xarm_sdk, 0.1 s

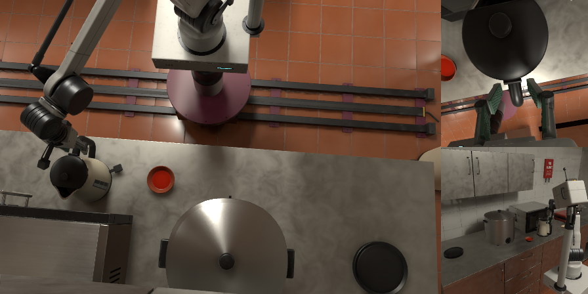R 558 -352 186, 11 -1 -99, -7 -100 0, 47. Base. Camera 758 134 1378, -19 -2 -98, -7 100 -1
arm.set_servo_cartesian([558.2, -351.8, 186.2, -180.0, -6.2, -4.1])
arm.set_gripper_position(317)
base.move(0.0, 0.0, 0.0)

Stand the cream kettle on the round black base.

arm.set_servo_cartesian([561.2, -352.6, 161.2, -179.9, -6.1, -4.1])
arm.set_gripper_position(322)
